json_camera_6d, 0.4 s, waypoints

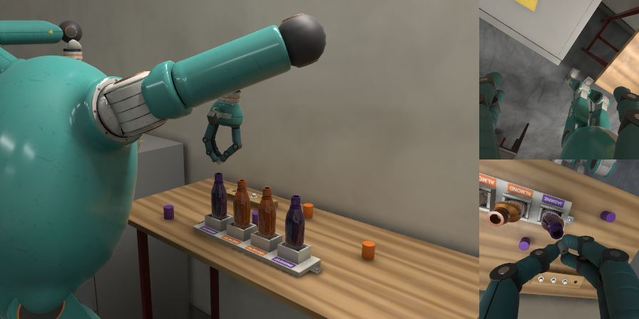R -49 -9 1153, -14 94 33, -90 -25 35, 1, tips 0 -8 144, 12 11 147, -12 9 145. L -535 -177 1447, 0 97 25, 97 7 -24, 126, tips 0 75 145, 12 -74 147, -12 -74 147. Base. Camera 501, 0 -97 -26
{"right": {"position": [-0.049, -0.009, 1.153], "rotation": [-0.413, 0.247, -0.877, -0.901, -0.254, 0.353], "gripper": 0.001, "thumb": [0.000, -0.008, 0.144], "index": [0.012, 0.011, 0.147], "middle": [-0.012, 0.009, 0.145]}, "left": {"position": [-0.535, -0.177, 1.447], "rotation": [0.253, -0.246, 0.936, 0.968, 0.068, -0.243], "gripper": 0.126, "thumb": [0.000, 0.075, 0.145], "index": [0.012, -0.074, 0.147], "middle": [-0.012, -0.074, 0.147]}, "base": [0.000, 0.000, 0.000]}

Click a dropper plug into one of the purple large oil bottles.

{"right": {"position": [-0.049, -0.001, 1.153], "rotation": [-0.413, 0.233, -0.880, -0.898, -0.265, 0.351], "gripper": 0.000, "thumb": [0.000, 0.001, 0.140], "index": [0.012, 0.001, 0.143], "middle": [-0.012, 0.002, 0.142]}, "left": {"position": [-0.535, -0.177, 1.447], "rotation": [0.253, -0.246, 0.936, 0.968, 0.068, -0.243], "gripper": 0.126, "thumb": [0.000, 0.075, 0.145], "index": [0.012, -0.074, 0.147], "middle": [-0.012, -0.074, 0.147]}, "base": [0.000, 0.000, 0.000]}
